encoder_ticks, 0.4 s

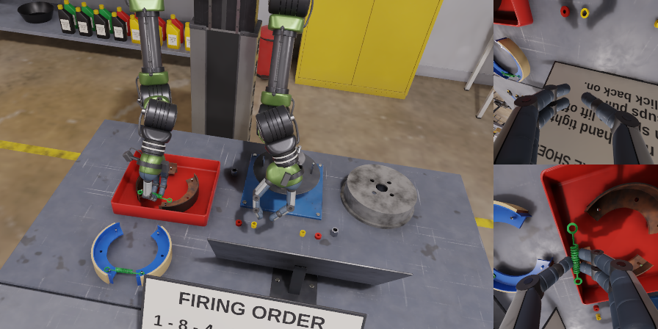R joints -22 16 107 -18 -88 -156, 564 -59 943, -1 0 -100, -99 12 1, 6, tips 0 -12 144, 12 12 146, -12 12 147. L joints 3 22 109 -27 -109 -96, 628 257 1010, 39 -24 -89, 1 97 -25, 16, tips 0 17 145, 12 -17 147, -12 -16 146. Torso joints 621. Base. Camera 1348 260 1821, -74 -7 -67, -16 98 7
1795,2230,3268,1842,1049,277,6,0,-12,144,12,12,146,-12,12,147,2077,2301,3292,1743,813,957,16,0,17,145,12,-17,147,-12,-16,146,621,0,0,2048

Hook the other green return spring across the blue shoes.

1875,2328,3082,1960,1184,130,0,0,0,139,12,1,142,-12,1,143,2077,2300,3294,1743,812,956,17,0,17,145,12,-17,147,-12,-16,147,620,0,0,2048
